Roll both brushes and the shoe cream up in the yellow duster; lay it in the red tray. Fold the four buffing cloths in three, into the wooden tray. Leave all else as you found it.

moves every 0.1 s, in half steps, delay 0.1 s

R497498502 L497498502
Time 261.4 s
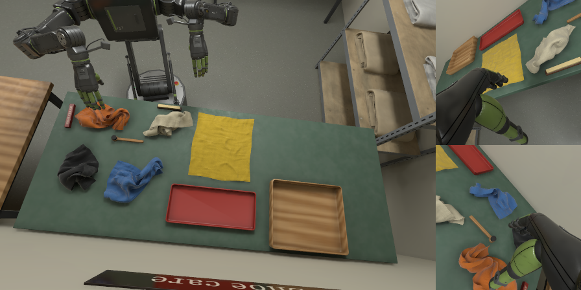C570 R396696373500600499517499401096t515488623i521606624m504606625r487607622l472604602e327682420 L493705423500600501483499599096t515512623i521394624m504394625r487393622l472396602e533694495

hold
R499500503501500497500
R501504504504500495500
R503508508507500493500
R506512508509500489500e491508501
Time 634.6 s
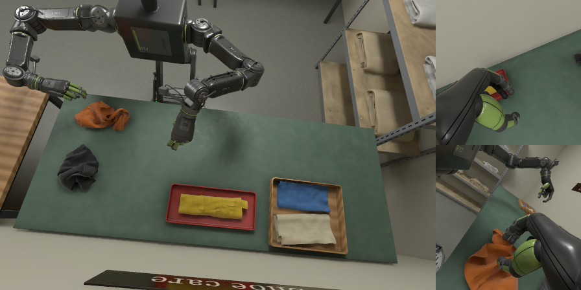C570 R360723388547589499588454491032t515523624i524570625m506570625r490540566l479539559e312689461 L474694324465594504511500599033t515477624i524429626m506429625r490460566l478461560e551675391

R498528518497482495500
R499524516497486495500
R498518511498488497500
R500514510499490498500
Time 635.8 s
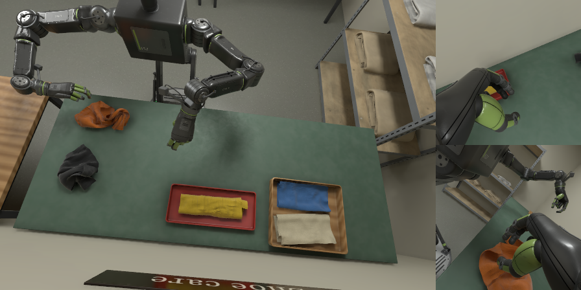C570 R361732392548587503587452504032t515523624i524570625m506570625r490540566l479539559e312692458 L474694324465594504511500599033t515477624i524429626m506429625r490460566l478461560e551675391

R530524498500504507500
R530526498500504507500
R530524498498504508500
R528520498498504508500
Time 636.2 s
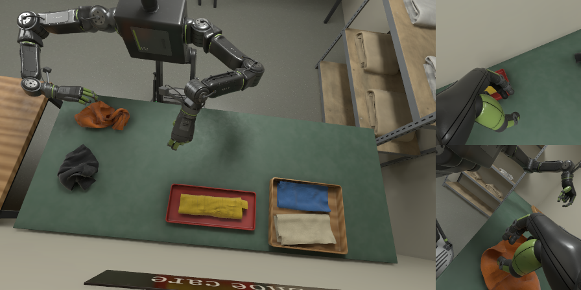C570 R367738391543590501590457502032t515523624i524570625m506570625r490540566l479539559e312693457 L474694324465594504511500599033t515477624i524429626m506429625r490460566l478461560e551675391

R523518498500502507500
R519514499499502506500
R514508500
R507502503499500503500
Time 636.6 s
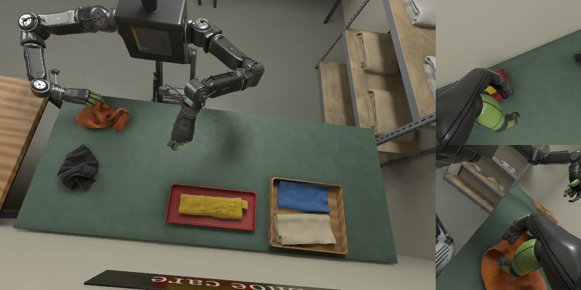C570 R371741390540592500592460500032t515523624i524570625m506570625r490540566l479539559e312694457 L474694324465594504511500599033t515477624i524429626m506429625r490460566l478461560e551675391

R502500503
hold
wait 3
R506496501
hold
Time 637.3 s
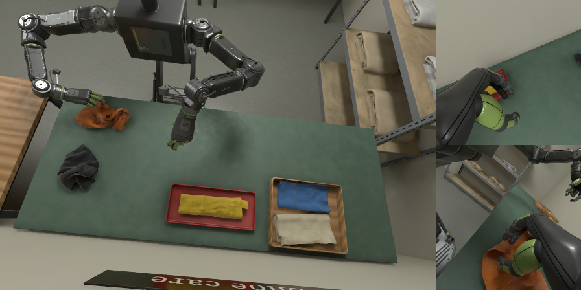C570 R371742390539592500592461501032t515523624i524570625m506570625r490540566l479539559e312694456 L474694324465594504511500599033t515477624i524429626m506429625r490460566l478461560e551675391

hold
hold
R506504501
R510510500
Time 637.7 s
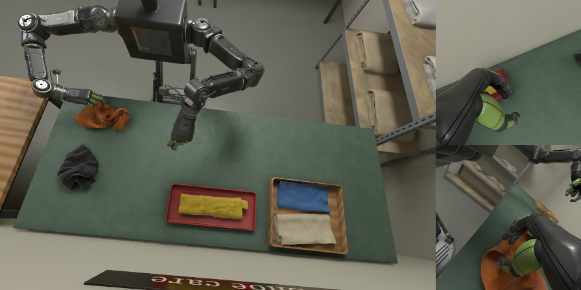C570 R372742390539592500592461501032t515523624i524570625m506570625r490540566l479539559e312694456 L474694324465594504511500599033t515477624i524429626m506429625r490460566l478461560e551675391

R516510501
R520506501
R520504501
R517504500
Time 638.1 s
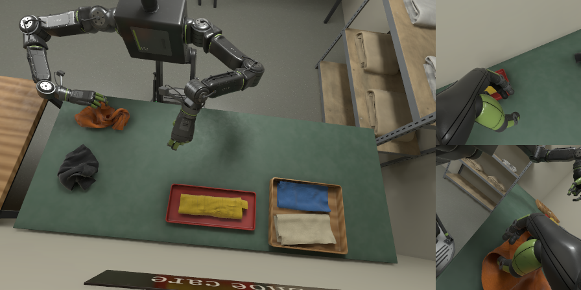C570 R375744390539592500592461501032t515523624i524570625m506570625r490540566l479539559e313696455 L474694324465594504511500599033t515477624i524429626m506429625r490460566l478461560e551675391

R514502500
R513500501
hold
hold
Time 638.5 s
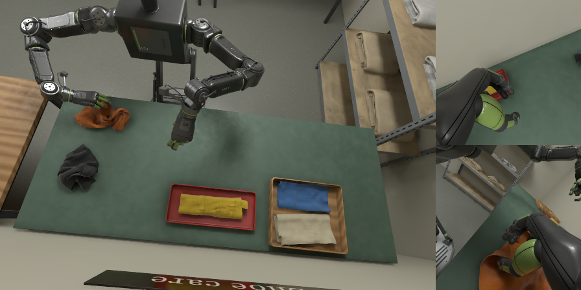C570 R378745390539592500592461501032t515523624i524570625m506570625r490540566l479539559e313697454 L474694324465594504511500599033t515477624i524429626m506429625r490460566l478461560e551675391

hold
Rt500504500i500495500m500495500
R501496502
Rt500504500m500495500
Rt500503500i500495500m500495500
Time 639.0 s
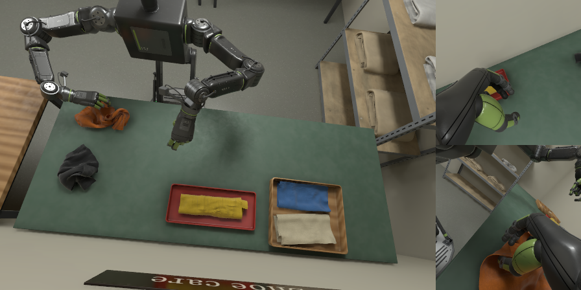C570 R378745390539592500592461501023t515527624i524565625m506566625r490540566l479539559e313696454 L474694324465594504511500599033t515477624i524429626m506429625r490460566l478461560e551675391

Rt500503500i500495500m500495500
Rt500503500i500495500m500495500
Rt500504500i500495500m500495500
Ri500495500m500495500
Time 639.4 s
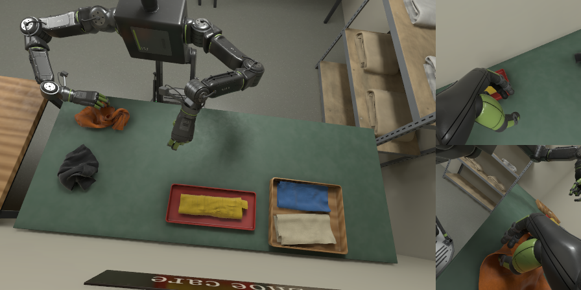C570 R378744390539592500592461501014t515530624i524560625m506560625r490540566l479539559e313696454 L474694324465594504511500599033t515477624i524429626m506429625r490460566l478461560e551675391

Rt500504500i500495500m500495500
Rt500504500i500495500m500495500
Rt500504500i500495500m500495500
Rt500504500i500494500m500495500
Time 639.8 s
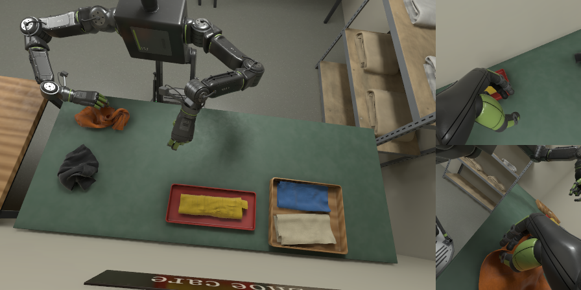C570 R378744390539592500592461501004t515535624i524554626m506554626r490540566l479539559e313696454 L474694324465594504511500599033t515477624i524429626m506429625r490460566l478461560e551675391

Rt500504500i500494499m500495499
Rt500504500i500494498m500495499
Rt500505500m500496500
Rt500506500i499497499
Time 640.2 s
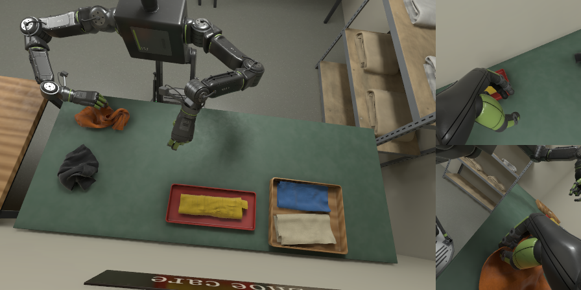C570 R378744390539592500592461501000t515537625i525549625m506550626r490540566l479539559e313696454 L474694324465594504511500599033t515477624i524429626m506429625r490460566l478461560e551675391

Rt500503499i499500500m500499499
Rt502518493i497492497m499491494r500500499l500500499
Rt504533485i494485494m498483490r500500497l500500497
Rt506542477i493480490m497479487
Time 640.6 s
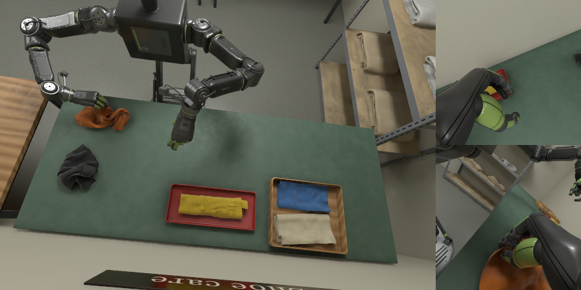C570 R378744390539592500592461501000t514539624i526548625m506549625r490540565l479539558e313696454 L474694324465594504511500599033t515477624i524429626m506429625r490460566l478461560e551675391

Rr500500497
R501496502i491483491r500500497l501501498
Ri492482490l501501498
Ri493481490m497479487r500500497l501501498
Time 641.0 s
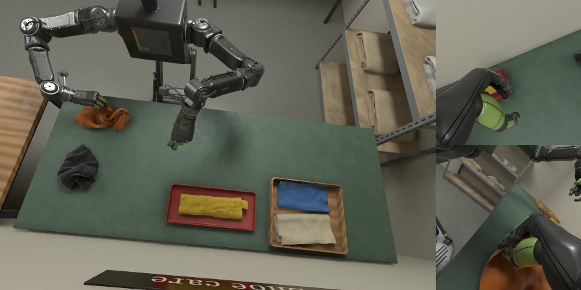C570 R378744390539592500592461501000t514540624i525548625m506549626r490540561l479540555e313696454 L474694324465594504511500599033t515477624i524429626m506429625r490460566l478461560e551675391

Rt507540477r500500497l500500498
R501496502i492481490l500500498
Rr500501498l500500498
R501496502l500501498
Rr499501498
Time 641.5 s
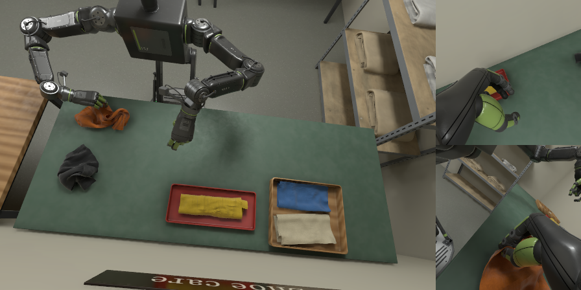C570 R378744390539592500592461501000t514541624i525548625m506549626r491541558l479541552e313696454 L474694324465594504511500599033t515477624i524429626m506429625r490460566l478461560e551675391

Rr499501499
Rl500501499
Rr500502499
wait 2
R500478500502504499500 L502498503499500503500t500507500i500493500m500493500
R499458498502506499500 L502496506500500507500
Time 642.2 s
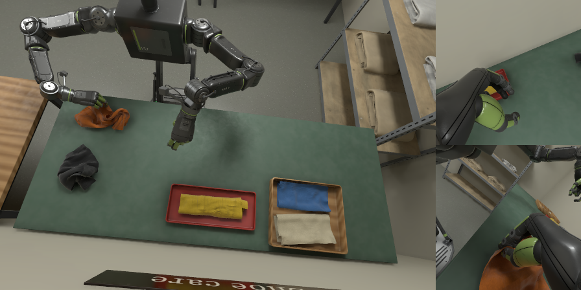C570 R378742389539592500592461499000t514540624i525548625m506549626r490543556l478542551e313696455 L474694324464593504511500599035t515478625i524428626m506428625r490460566l478461560e551675391

R498440497502506499500 L504496509502500510500i500495500
R498430494503508498500 L504496512502502513500
R499424491506514498500 L504496512501502516500
R499420488508520497500 L504496512503500518500
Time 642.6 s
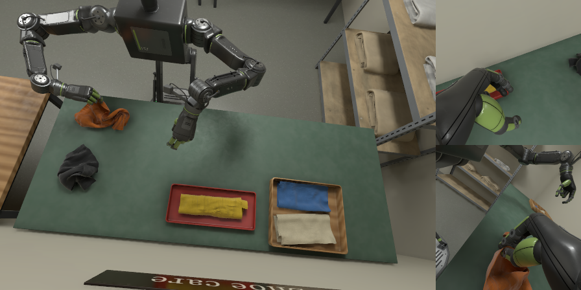C570 R377728388540592500591460491000t514540624i525548625m506548626r490543556l478542551e312692457 L474693326455589505511500599047t515484624i524423626m506422625r490460566l478461560e554677394

R503420486507526495500 L501496516502500520500
R506424484506530498500 L503494518502500523500
R509424482506530498500 L503494518503500525500
R511426478508528497500 L503496518503500522500
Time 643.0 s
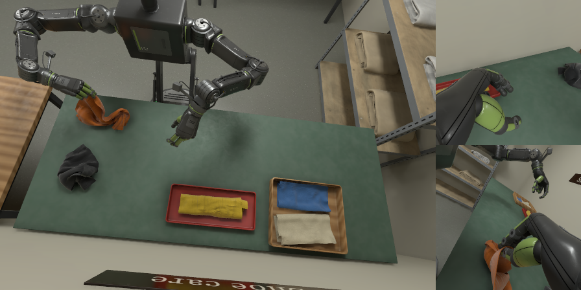C570 R378711384542591496586459470000t514540624i525548625m506548626r490543556l478542551e312688459 L473692330441581506511500599047t515484624i524423626m506422625r490460566l478461560e559681398

R513428476508530497500 L500496517503500522500
R513430476506530498500 L500496517503500522500
R514430478505530497500e498488487 L501496519503500522500
R517430479507530495500t506540477 L499496520502502523500
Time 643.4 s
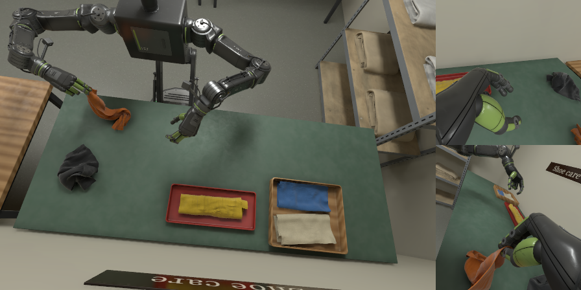C570 R381696378542590491576459450000t514541624i525548625m506547626r490543556l478542551e312686457 L473691333428569508511500599047t515484624i524423626m506422625r490460566l478461560e563684403

R520430479506530498500 L498496518503502522500
R522432480504530499500 L500496517503500522500
R525432480503532498500 L498496518503500522500
R530432480503532498500 L496496519503500522500
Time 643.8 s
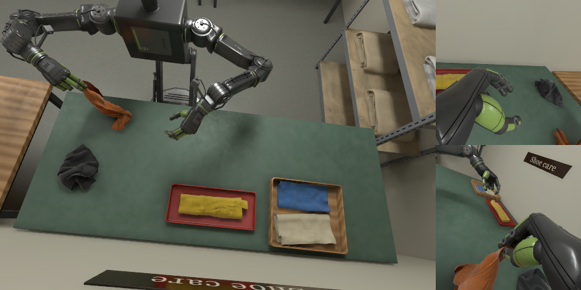C570 R385681373541590485562460432000t515541624i525549625m506546625r490543556l478542551e313685449 L471691337418556510512500599047t515484624i524423626m506422625r490460566l478461560e566688408

R532434480503530498500 L496496519503500522500
R534436479504530499500 L495498518503500522500
R536436478504532499500 L495498518503500522500
R536438478503532498500e523458442 L494496519502500520500
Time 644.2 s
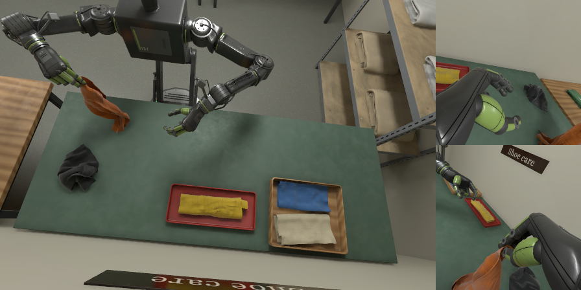C570 R392666368537590478544462419000t515541624i525549625m506546625r490543556l478542551e317679435 L470690341409541510511499599047t515484624i524423626m506422625r490460566l478461560e569690412

R535440481502530499500 L494496519502500520500
R535442483502530499500 L492496520503500522500e509504516
R536444482502532499500 L491498518502500523500
R535446481503532501500 L491498518500500522500
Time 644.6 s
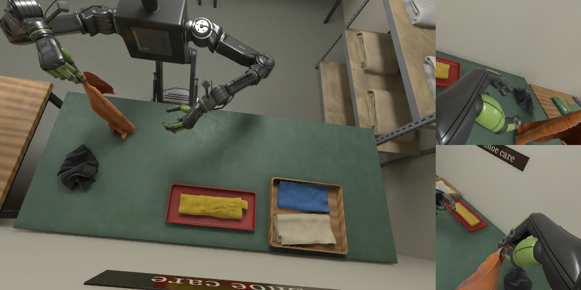C570 R400654363533590471523463410000t515541624i525549625m506545625r490543556l478542551e324668423 L468689344404525511511500599047t515484624i524423626m506422625r490460566l478461560e570692416

R536450482503530501500 L489498520502500520500
R536454485502528499500 L488498518504502519500
R533460487502524499500 L487498516503502518500
R528466488502522499500 L489498515501500516500
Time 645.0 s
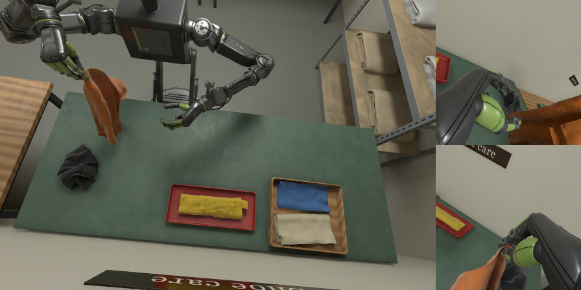C570 R408644358527591467503465406000t515541624i525549625m506545625r490543556l478542551e335656414 L466688348401511512512500599047t515484624i524423626m506422625r490460566l478461560e571695417

R525472490500520500500 L490498514501500516500
R520476494500516500500 L491498511502500513500
R515480494500514500500 L491498508501500509500
R512484496500510500500 L493498507500500507500
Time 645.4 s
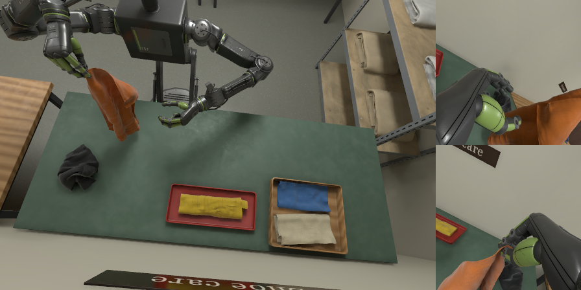C570 R412639356522591465491466406000t515541624i525549625m506544625r490543556l478542551e343648411 L464688350401501511511500599047t515484624i524423626m506422625r490460566l478461560e570698418

R506490501500506500500
R499496503
hold
hold
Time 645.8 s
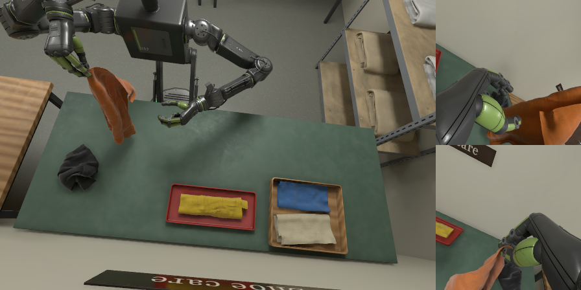C570 R413638355521591464488466407000t515541624i525549625m506544625r490543556l478542551e345647410 L464688350401499511511500599047t515484624i524423626m506422625r490460566l478461560e570700418

L498498504
hold
R497498502
hold
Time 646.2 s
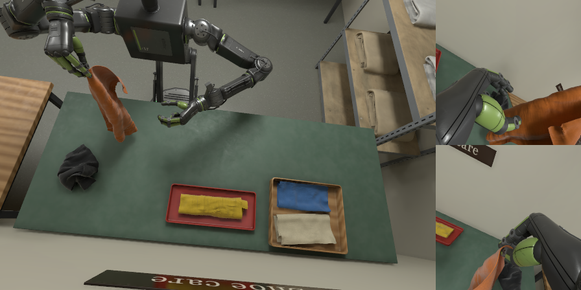C570 R413638355521591464489466407000t515541624i525549625m506544625r490543556l478542551e345647410 L463688350401499511511500599047t515484624i524423626m506422625r490460566l478461560e570700418

hold
hold
R498498504
hold
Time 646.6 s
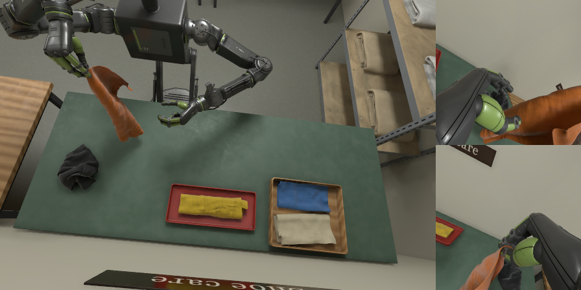C570 R413638355522591464489466407000t515541624i525549625m506544625r490543556l478542551e344647410 L463688350401499511511500599047t515484624i524423626m506422625r490460566l478461560e570700418

hold
hold
hold
hold
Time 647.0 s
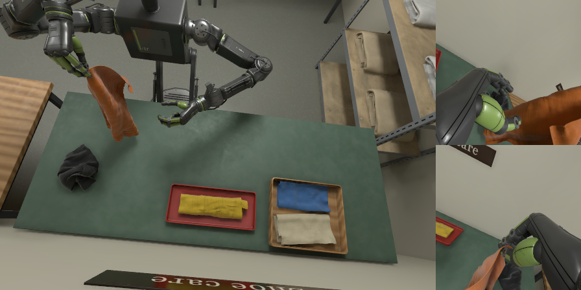C570 R413638355522591464489466407000t515541624i525549625m506544625r490543556l478542551e344647410 L463688350401499511511500599047t515484624i524423626m506422625r490460566l478461560e570700418

hold
hold
hold
hold
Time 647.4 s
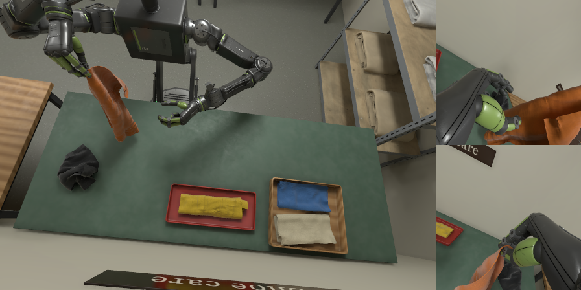C570 R413638355522591464489466407000t515541624i525549625m506544625r490543556l478542551e344647410 L463688350401499511511500599047t515484624i524423626m506422625r490460566l478461560e570700418

hold
hold
hold
hold
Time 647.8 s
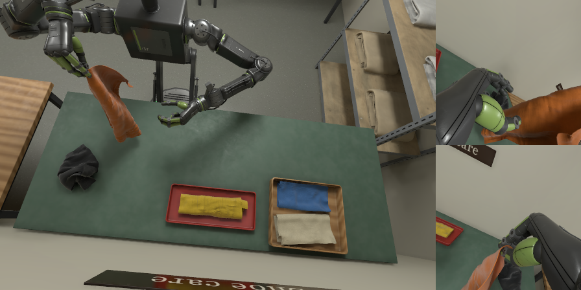C570 R413638355522591464489466407000t515541624i525549625m506544625r490543556l478542551e344647410 L463688350401499511511500599047t515484624i524423626m506422625r490460566l478461560e570700418

hold
hold
hold
hold
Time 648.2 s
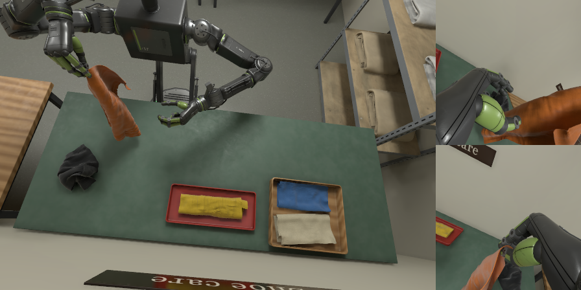C570 R413638355522591464489466407000t515541624i525549625m506544625r490543556l478542551e344647410 L463688350401499511511500599047t515484624i524423626m506422625r490460566l478461560e570700418

hold
hold
hold
hold
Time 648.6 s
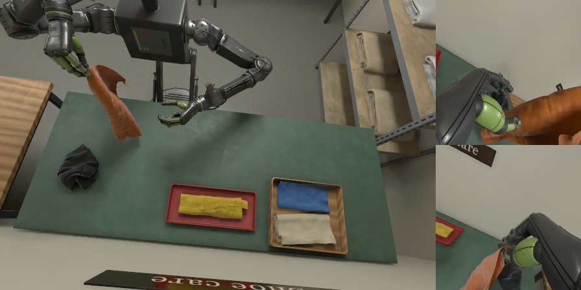C570 R413638355522591464489466407000t515541624i525549625m506544625r490543556l478542551e344647410 L463688350401499511511500599047t515484624i524423626m506422625r490460566l478461560e570700418

hold
hold
hold
hold
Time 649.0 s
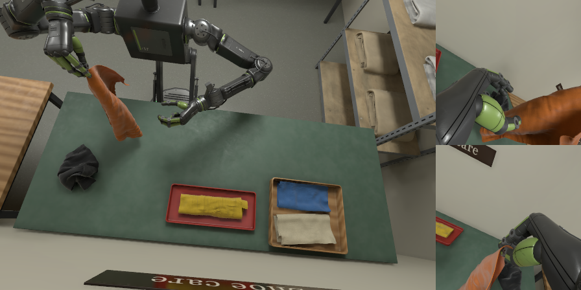C570 R413638355522591464489466407000t515541624i525549625m506544625r490543556l478542551e344647410 L463688350401499511511500599047t515484624i524423626m506422625r490460566l478461560e570700418

hold
hold
hold
hold
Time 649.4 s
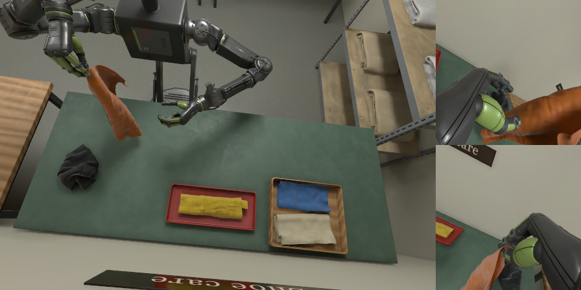C570 R413638355522591464489466407000t515541624i525549625m506544625r490543556l478542551e344647410 L463688350401499511511500599047t515484624i524423626m506422625r490460566l478461560e570700418

hold
hold
hold
hold
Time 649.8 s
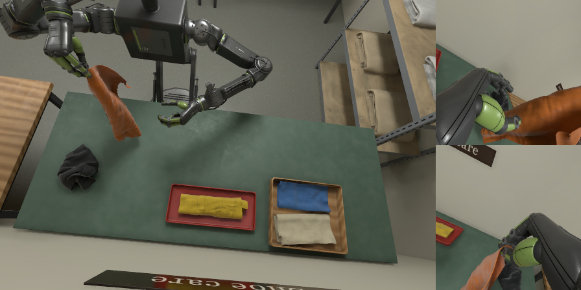C570 R413638355522591464489466407000t515541624i525549625m506544625r490543556l478542551e344647410 L463688350401499511511500599047t515484624i524423626m506422625r490460566l478461560e570700418

hold
hold
hold
hold
hold
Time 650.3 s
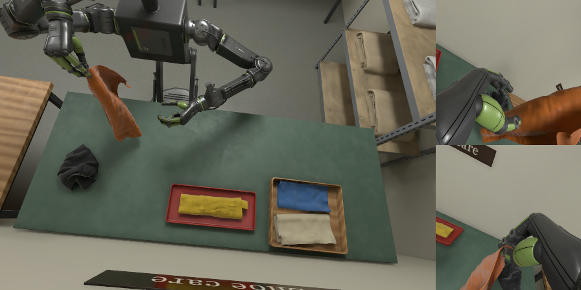C570 R413638355522591464489466407000t515541624i525549625m506544625r490543556l478542551e344647410 L463688350401499511511500599047t515484624i524423626m506422625r490460566l478461560e570700418

hold
hold
hold
hold
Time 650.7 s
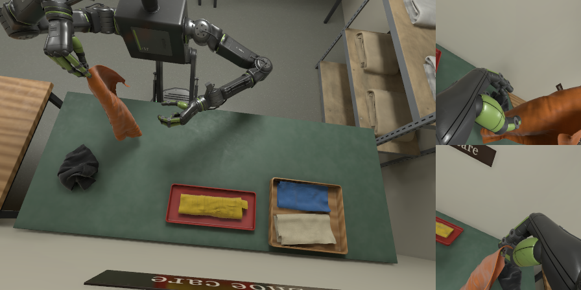C570 R413638355522591464489466407000t515541624i525549625m506544625r490543556l478542551e344647410 L463688350401499511511500599047t515484624i524423626m506422625r490460566l478461560e570700418

hold
hold
hold
hold
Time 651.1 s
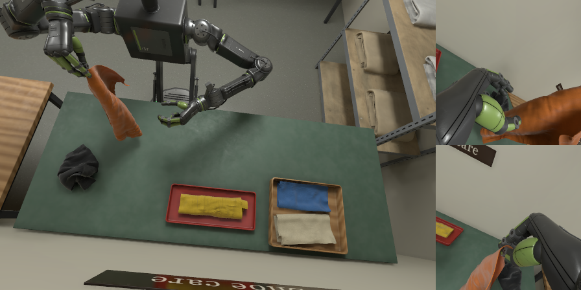C570 R413638355522591464489466407000t515541624i525549625m506544625r490543556l478542551e344647410 L463688350401499511511500599047t515484624i524423626m506422625r490460566l478461560e570700418

L490490514499504496500
L481480528498508494500
L473474538497510492500
L466472543498512490500
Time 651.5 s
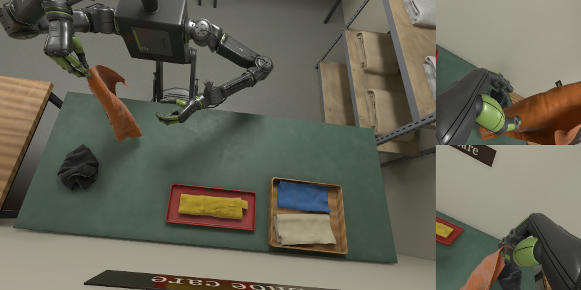C570 R413638355522591464489466407000t515541624i525549625m506544625r490543556l478542551e344647410 L461686354401502515515500599047t515484624i524423626m506422625r490460566l478461560e571695417

L459472543498514490500
L454476542498514490500
L451482539498514490500
L450484537499512491500e481468465
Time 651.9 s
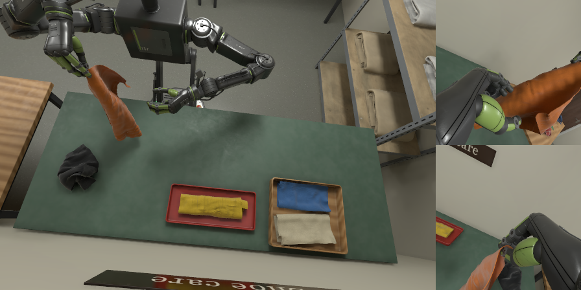C570 R413638355522591464489466407000t515541624i525549625m506544625r490543556l478542551e344647410 L452681363404510525525501597047t515484624i524423626m506422625r490460566l478461560e568688411

L454486532498510494500
L458488527498508497500
L462492522499506496500
L468494517499504496500
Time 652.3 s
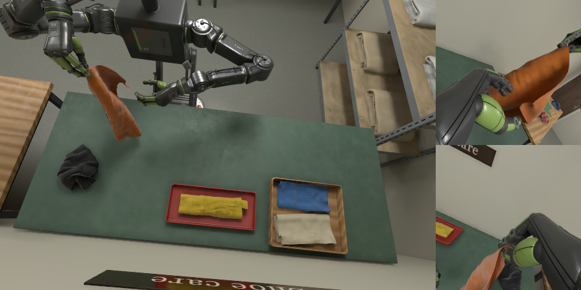C570 R413638355522591464489466407000t515541624i525549625m506544625r490543556l478542551e344647410 L442678369406514532532500595047t515484624i524423626m506422625r490460566l478461560e564683404

L475496513498504497500
L481496511499504498500
hold
L498498504
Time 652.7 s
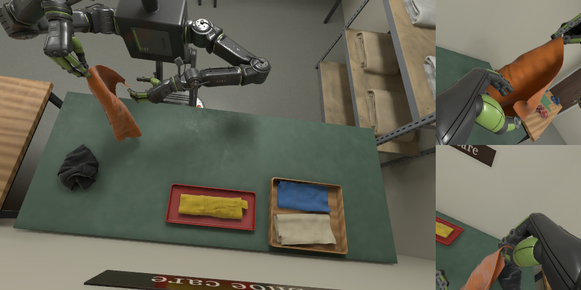C570 R413638355522591464489466407000t515541624i525549625m506544625r490543556l478542551e344647410 L437678372408516535535500594047t515484624i524423626m506422625r490460566l478461560e561683401

R499498503
hold
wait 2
L487500506
L475502513
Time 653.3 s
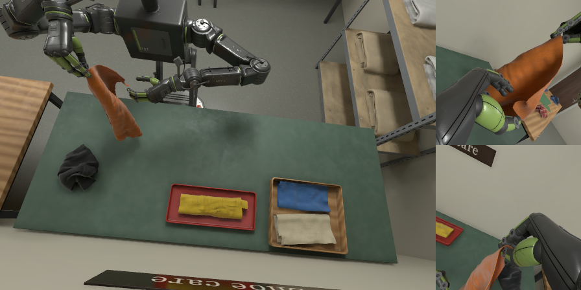C570 R413638355522591464489466407000t515541624i525549625m506544625r490543556l478542551e344647410 L437678372408516535535500594047t515484624i524423626m506422625r490460566l478461560e560683400

L464504518
L461504517
L465502517
L470500516
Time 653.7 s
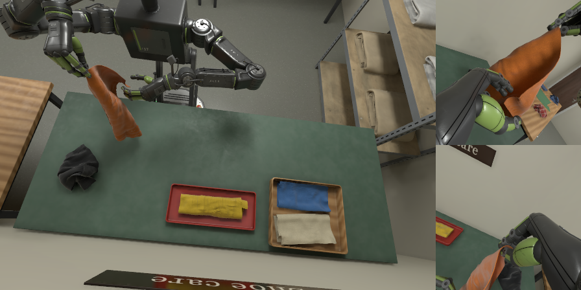C570 R413638355522591464489466407000t515541624i525549625m506544625r490543556l478542551e344647410 L429679375408516535535500594047t515484624i524423626m506422625r490460566l478461560e554688393

L477500513
L482500510
hold
L498498504
